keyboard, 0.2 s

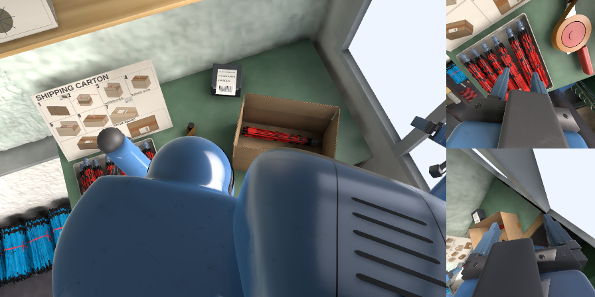R 565 969 437, -5 77 63, 88 33 -34, 94. L -307 1222 449, 2 99 13, 96 2 -28, 47. Base. Camera 1416, 0 93 37, 100 0 0

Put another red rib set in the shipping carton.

L> a48 f12 s23 q12
